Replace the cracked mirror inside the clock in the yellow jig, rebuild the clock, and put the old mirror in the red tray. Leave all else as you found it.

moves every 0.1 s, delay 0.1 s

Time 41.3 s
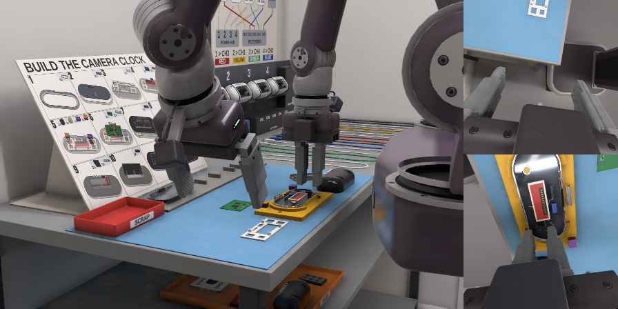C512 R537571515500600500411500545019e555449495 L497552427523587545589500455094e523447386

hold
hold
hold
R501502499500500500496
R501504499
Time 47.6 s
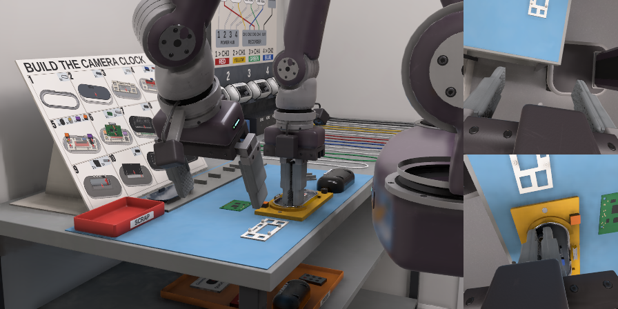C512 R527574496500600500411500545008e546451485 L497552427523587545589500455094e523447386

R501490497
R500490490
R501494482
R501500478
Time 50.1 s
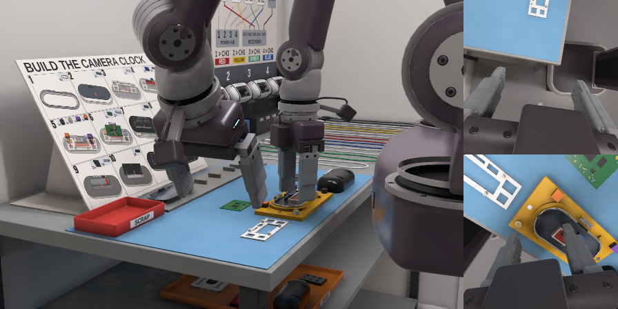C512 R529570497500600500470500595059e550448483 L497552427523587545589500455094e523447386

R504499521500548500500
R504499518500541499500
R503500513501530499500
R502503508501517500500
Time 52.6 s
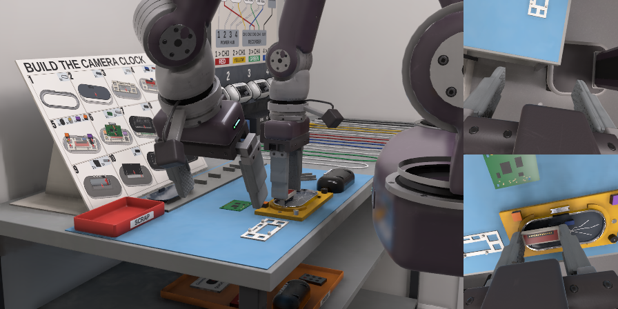C512 R523571499500600501545499589050e546450485 L498552427523587544589500455094e523447386

R461500459
R471504468
R480508479
R490512489
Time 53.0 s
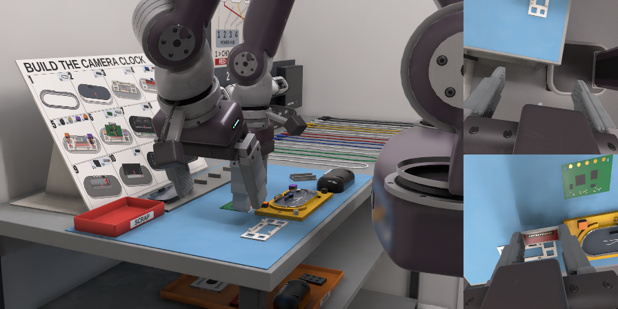C512 R507572484500600501545499589050e537453475 L497552427523587545589500455094e523447386

R497514496
R500510499
R500504500
R501501500
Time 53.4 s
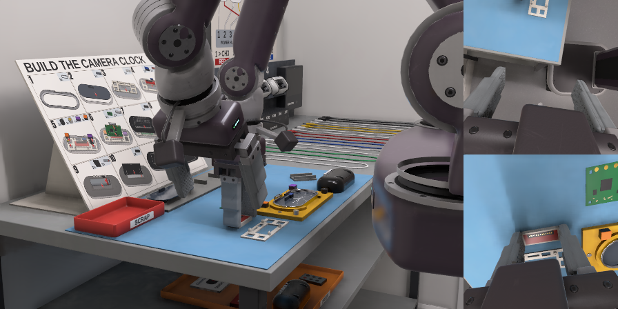C512 R504577481500600500545500589050e533457474 L497552427523587545589500455094e523447386

hold
hold
R501501500500500500514
R501501500500500500504
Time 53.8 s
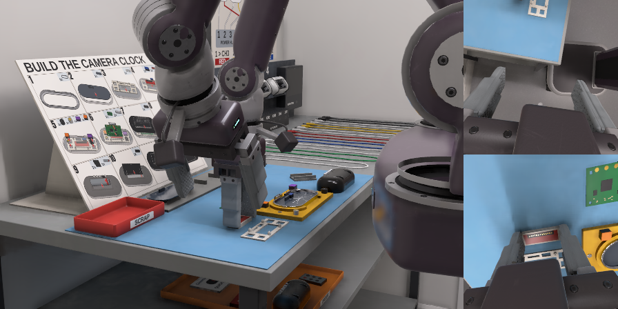C512 R504577481500600500545500589055e533457474 L497552427523587545589500455094e523447386

R501496500
R501489500
R502484501500498500500
R503483503500495500500
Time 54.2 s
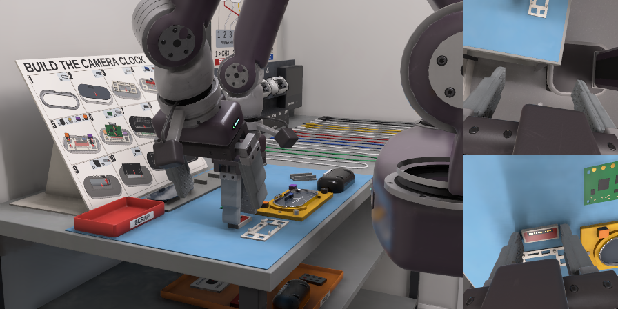C512 R504574481500600500545500589054e534456474 L497552427523587545589500455094e523447386

R507487508500487500500
R513494515500476500500
R518498522500467500460
R522499527501460500500
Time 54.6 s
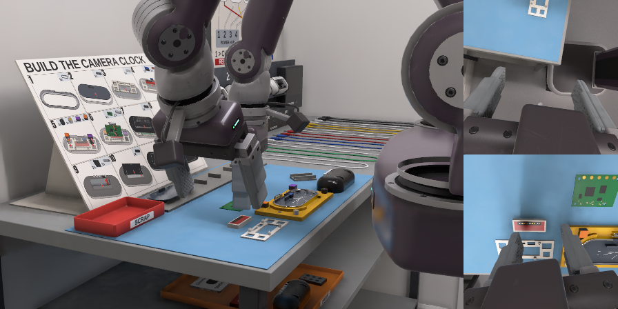C512 R508570485500600499521501598039e538452476 L497552427523586545589500455094e523447386

R523499529501456500500
R524499529501454500500
R524500529501455500500
R524500529501455499500
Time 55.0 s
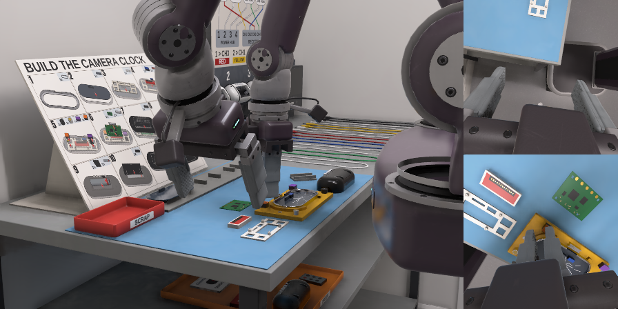C512 R517570497499600499458500591014e543451483 L497552427523586545589500455094e523447386

R522499527501459499500
R519499523501464500500
R515500517501474500500
R509502510502484500500
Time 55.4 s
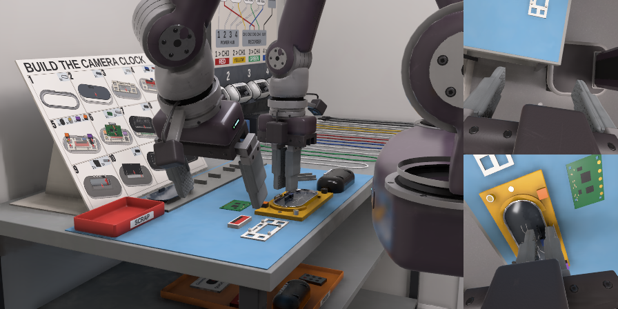C512 R526570508499600499416500554014e549450490 L497552427523587545589500455094e523447386

R504503504501492500500
hold
R501500500
hold
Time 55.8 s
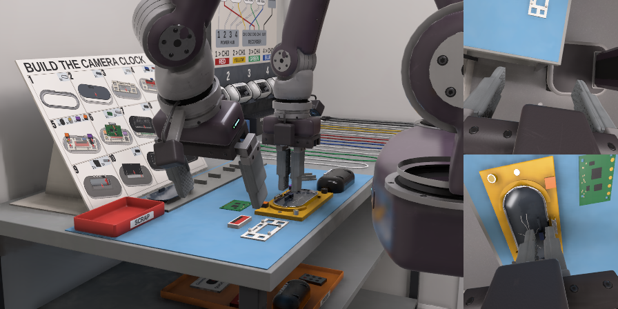C512 R527571510500600499410500545014e549451492 L497552427523587545589500455094e523447386

hold
R501501500501500500496
R501504500
R501505500
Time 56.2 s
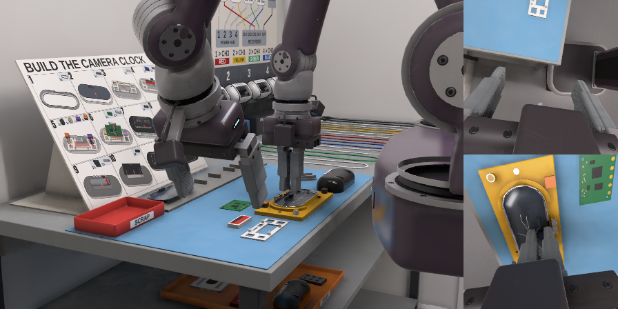C512 R528572510500600500411500545010e549451492 L497552427523587545589500455094e523447386

R501504499
R501502499
R501501500
hold
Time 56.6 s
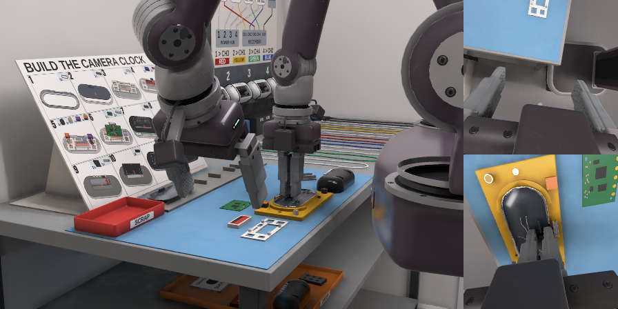C512 R528574510500600500411500545010e548453493 L497552427523587545589500455094e523447386

hold
R500499499500501500490
hold
R501499499500500500500
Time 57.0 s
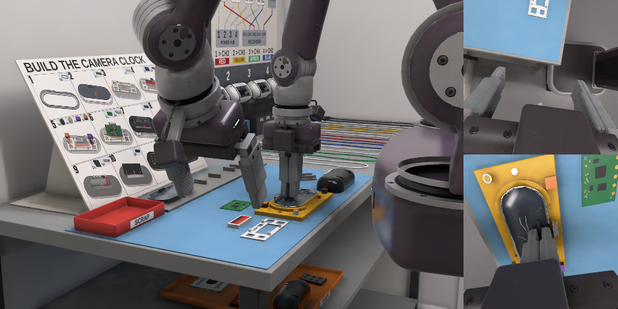C512 R528574510500600500411500545005e548453493 L497552427523587545589500455094e523447386

hold
hold
R500494499
R499490497
R496490489
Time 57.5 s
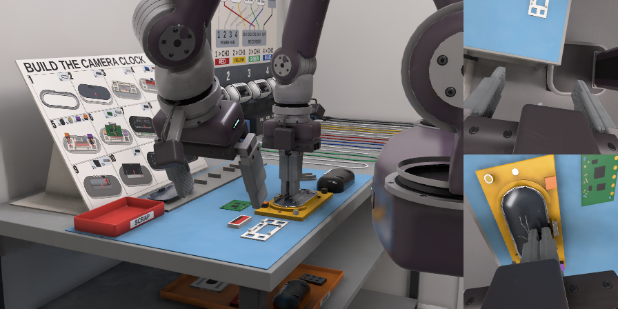C512 R527573510500600500411500545005e548452492 L497552427523587545589500455094e523447386

R492494479
R487497468
R484499460
R485502463
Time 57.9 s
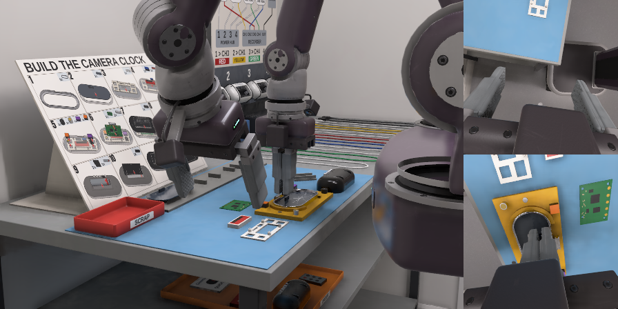C512 R523571500500600501411500545005e547450486 L497552427523587544589500455094e523447386

R489504471
R494508483
R498510493
R499507498
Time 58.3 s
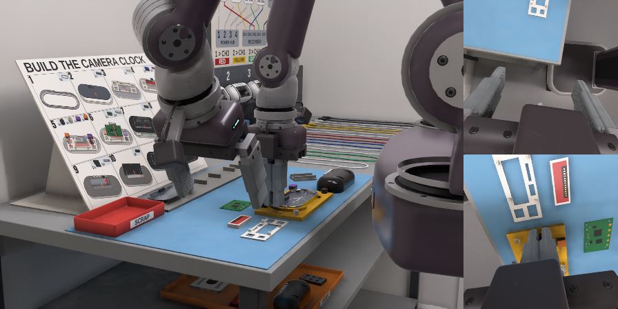C512 R519573490500600501411500545005e543451480 L497552427523587545589500455094e523447386

R501504499
hold
hold
hold
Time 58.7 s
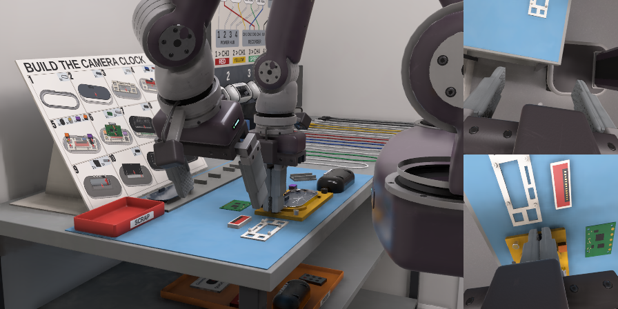C512 R518575490500600500411500545005e541453480 L497552427523587545589500455094e523447386

R501500500500500500515
R501500500500500500504
R501499500
R500493500
R501487500500502500500
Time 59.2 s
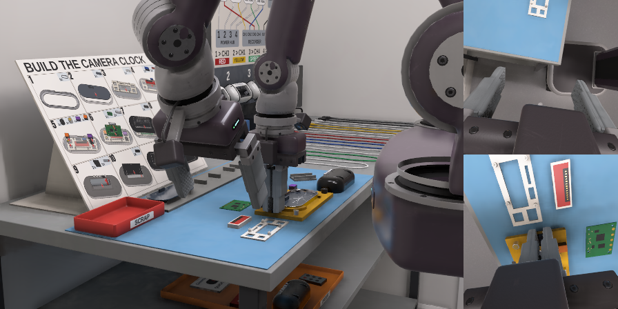C512 R518575490500600500411500545008e541453480 L497552427523587545589500455094e523447386

R503487502500509500500
R504491506500518500518
R507496511500530500500
R509499515500541500500
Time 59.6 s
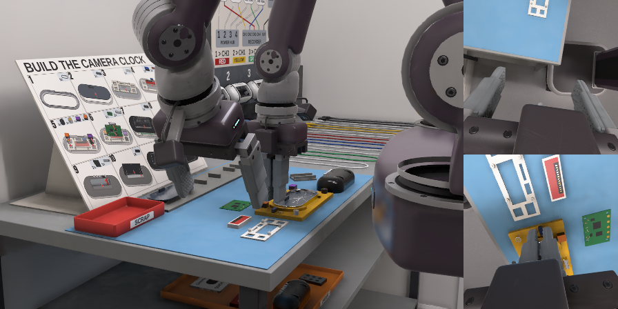C512 R519570491500600500417500556017e544450480 L497552427523587545589500455094e523447386

R511500517500548500500
R512499517500550500500
R512499518500551500500
R511499518500550500500
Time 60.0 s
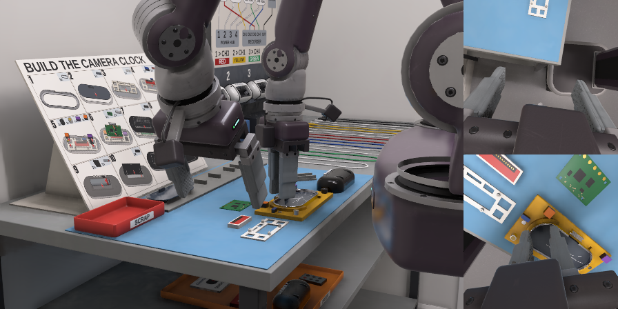C512 R523570498500600500470500595026e547449484 L497552427523587545589500455094e523447386

R509499516500544500500
R508500512500536500500
R506501508500524500500
R504502504500513499500
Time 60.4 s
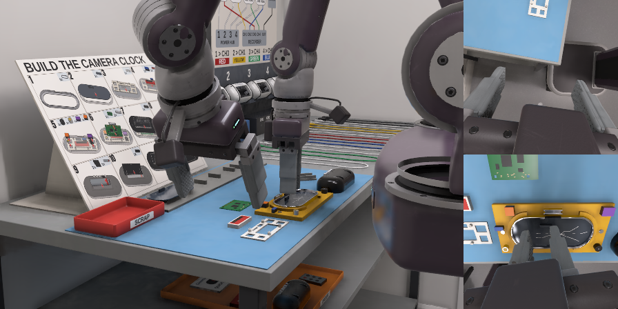C512 R527570504499600500534500594026e549450488 L497552427523587545589500455094e523447386

R502502501
R501501500501501500500
hold
hold
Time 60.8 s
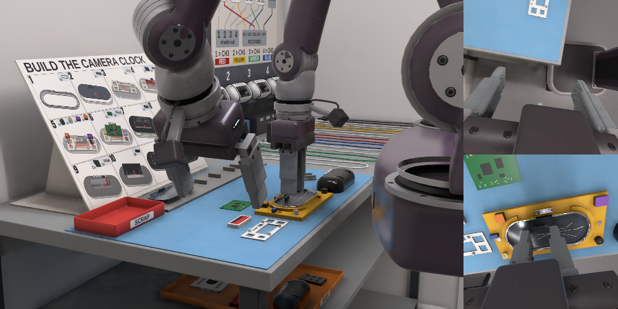C512 R528571506500600500545500589026e549450489 L497552427523587545589500455094e523447386

R500502499500500500496
R500506499
R500508499
R500507500
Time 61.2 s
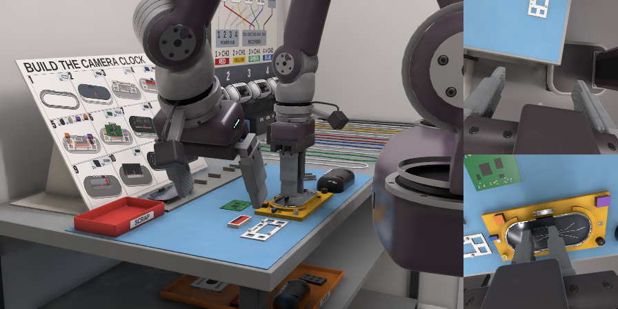C512 R528573505500600500546500589022e548451490 L497552427523587545589500455094e523447386

R501504500
hold
R501500499
R501500499500500500488
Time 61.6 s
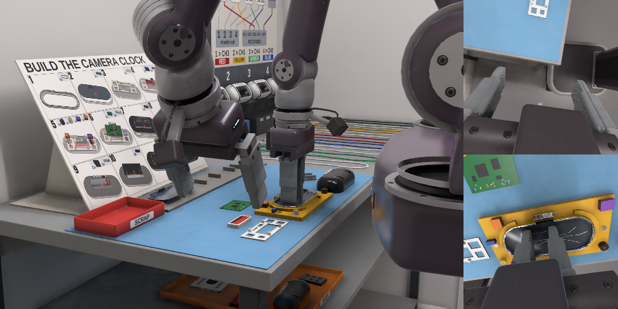C512 R528575506500600500545500589022e547453491 L497552427523587545589500455094e523447386

hold
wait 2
R501498500500500500493
R501492500
R500487500
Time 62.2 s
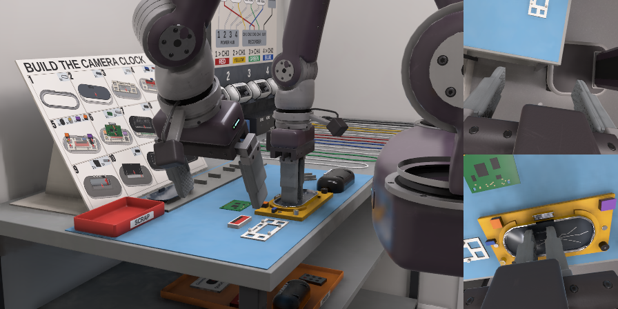C512 R528575506500600500545500589017e547453491 L497552427523587545589500455094e523447386

R497485505
R491486513
R483492525
R477497535
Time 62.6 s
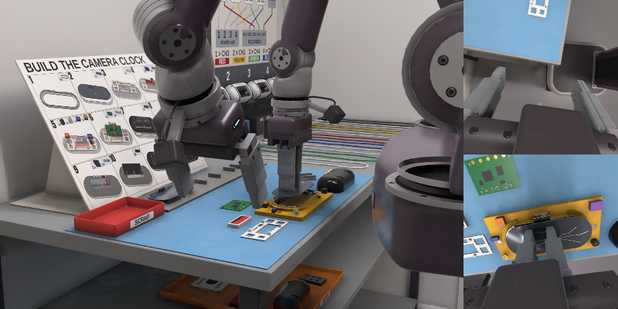C512 R527570507500600500545500589017e549450490 L497552427523587545589500455094e523447386

R476500537
R478502534501500501500
R485509523
R492516512
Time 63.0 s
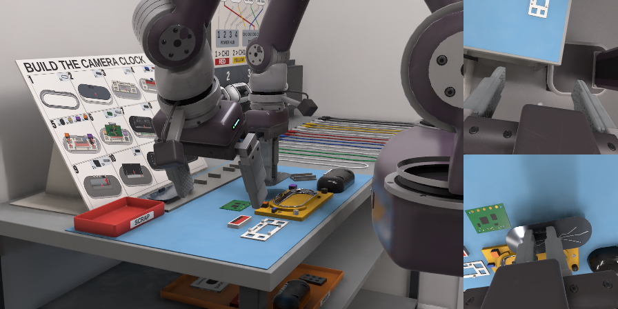C512 R517569523501600499546500589017e545455498 L497552427523587545589500455094e523447386

R497518504
R500515501
R501510499
R501505499
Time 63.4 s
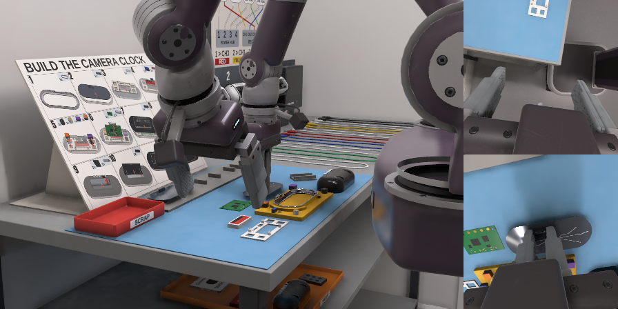C512 R514576527500600500545500589017e542461502 L497552427523587545589500455094e523447386

hold
hold
hold
R501501499500500500514
R501501499500500500505
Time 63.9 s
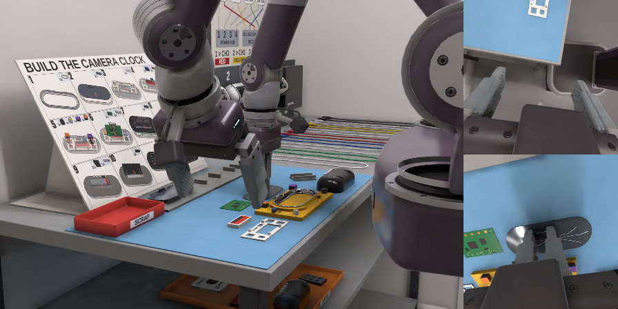C512 R514577527500600500545500589017e541462502 L497552427523587545589500455094e523447386

hold
hold
R500497499
R500490499
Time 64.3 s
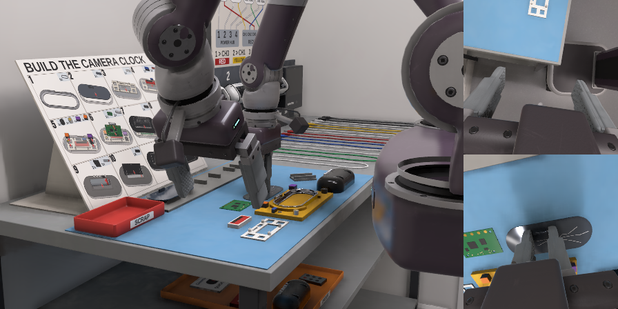C512 R514577526500600500545500589022e541462502 L497552427523587545589500455094e523447386

R499483499
R498478499
R489481496
R476490492
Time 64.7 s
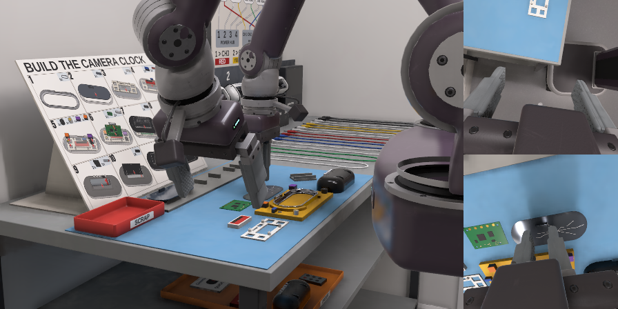C512 R513571526500600500546500589022e543458500 L498552427523587545589500455094e523447386

R461498489500500500504
R449500486
R443500483
R441499483
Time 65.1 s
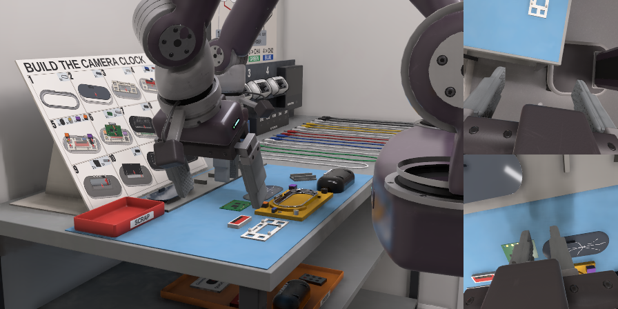C512 R495569522500600500546499589026e536461496 L497552427523587544589500455094e523447386

R445499484
R453500486
R467501490
R481503495
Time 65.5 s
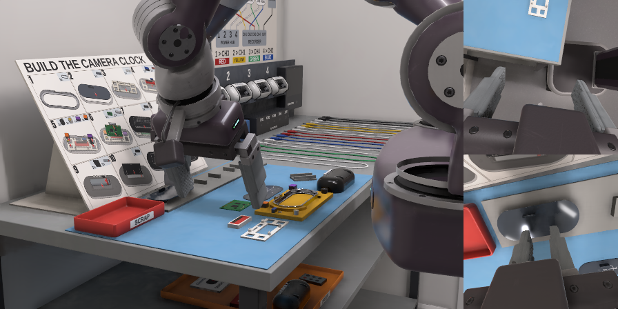C512 R473569516501600501546499589026e524470492 L497552427523587545589500455094e524447386

R492503498
R498502499
hold
hold
